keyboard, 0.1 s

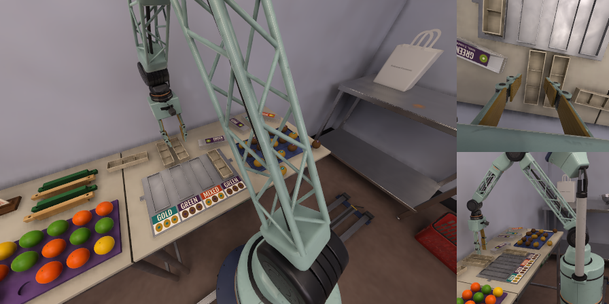R -278 545 619, 2 100 -1, -85 1 -53, 66. Base. Head -30 46. Camera 1493, 0 72 69, 100 0 0

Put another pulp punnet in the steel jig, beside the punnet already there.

> a2 f3 w1
